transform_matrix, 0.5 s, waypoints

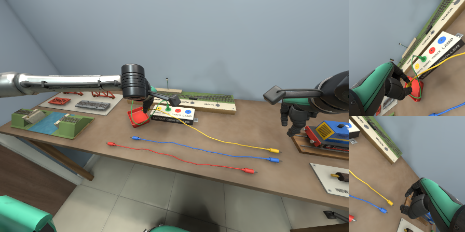R 482 -225 141, -4 -24 -97, 100 -1 -4, 13, tips 15 27 124, 15 67 126, 6 44 74, -10 40 66, -22 39 59. L 511 239 119, 6 36 -93, -99 -5 -9, 2, tips 13 -34 125, 16 -57 126, 6 -45 63, -10 -43 57, -22 -41 51. Base. Head 15 31. Camera 183 23 417, 70 22 -68, 25 -97 -6
right matrix: -0.004 0.999 -0.043 0.482 0.970 -0.007 -0.244 -0.225 -0.244 -0.043 -0.969 0.141; gripper: 0.013; thumb: 0.015 0.027 0.124; index: 0.015 0.067 0.126; middle: 0.006 0.044 0.074; ring: -0.010 0.040 0.066; little: -0.022 0.039 0.059
left matrix: 0.081 -0.995 0.063 0.511 -0.932 -0.053 0.359 0.239 -0.354 -0.087 -0.931 0.119; gripper: 0.002; thumb: 0.013 -0.034 0.125; index: 0.016 -0.057 0.126; middle: 0.006 -0.045 0.063; ring: -0.010 -0.043 0.057; little: -0.022 -0.041 0.051
base: 0.000 0.000 0.000
head: 0.257 0.538

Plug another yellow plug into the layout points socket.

right matrix: -0.004 0.999 -0.043 0.483 0.970 -0.007 -0.245 -0.225 -0.245 -0.043 -0.969 0.141; thumb: 0.014 0.026 0.125
left matrix: 0.097 -0.993 0.061 0.522 -0.970 -0.080 0.231 0.269 -0.224 -0.081 -0.971 0.134; gripper: 0.000; thumb: 0.014 -0.042 0.123; index: 0.017 -0.050 0.124; middle: 0.006 -0.045 0.064; ring: -0.010 -0.043 0.058; little: -0.022 -0.041 0.052
